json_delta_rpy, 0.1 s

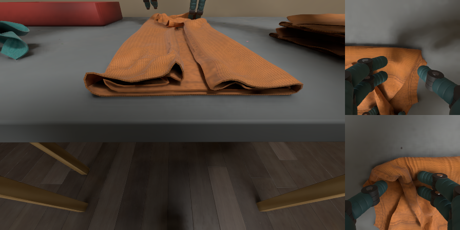R 664 -69 833, 11 5 -99, -99 1 -11, 40, tips 0 -29 146, 12 28 147, -12 28 147. L 683 64 859, 10 -6 -99, 100 2 10, 40, tips 0 29 145, 12 -28 147, -12 -28 147. Base. Head 0 45. Camera 171 0 860, 71 0 -71, 0 -100 0

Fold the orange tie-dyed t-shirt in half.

{"right": {"position": {"x": 7.3, "y": -0.7, "z": 0.1}, "rotation": {"roll": 0.0, "pitch": 0.7, "yaw": 0.0}}, "left": {"position": {"x": 3.2, "y": -0.7, "z": -1.8}, "rotation": {"roll": 0.0, "pitch": 1.0, "yaw": -0.3}}}
